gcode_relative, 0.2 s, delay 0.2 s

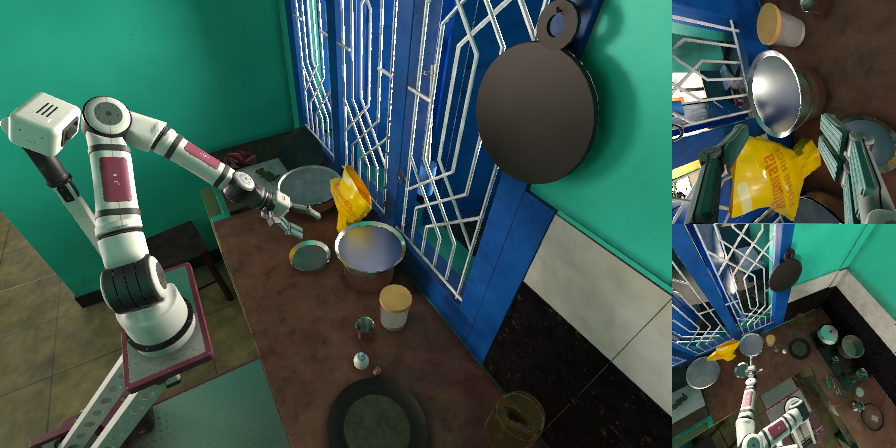R 663 138 1076, 69 -24 -69, -64 24 -73, 80. Camera 403 -694 1880, 29 67 -68, 90 -43 -4

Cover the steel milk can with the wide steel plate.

M2
